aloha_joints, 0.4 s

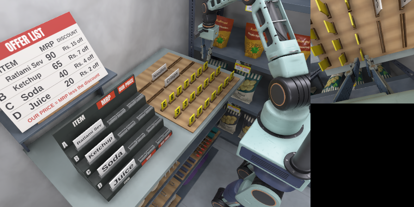R joints 38 50 8 74 -7 57 -120, 539 -334 111, 0 0 -100, 100 2 0, 20. Torso joints 432. Base. Camera -25 639 847, 52 -48 -70, -75 -66 -10
[0.666, 0.868, 0.140, 1.286, -0.123, 0.993, -2.094, 0.14, 0.432, 0.000, 0.000, 0.000]

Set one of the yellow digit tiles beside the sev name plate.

[0.665, 0.885, 0.139, 1.286, -0.125, 0.977, -2.093, 0.14, 0.432, 0.000, 0.000, 0.000]
